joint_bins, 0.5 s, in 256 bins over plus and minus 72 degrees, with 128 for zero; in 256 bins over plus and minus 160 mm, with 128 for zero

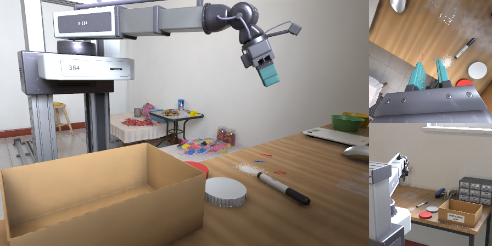R joints -23 126 129 8 -63 162, 718 314 240, 37 29 -88, 63 -78 0, 27. Torso joints 671. Camera 1084 -286 265, -75 62 -23, 63 78 4

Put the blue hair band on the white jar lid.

128 129 129 127 127 128 74 88
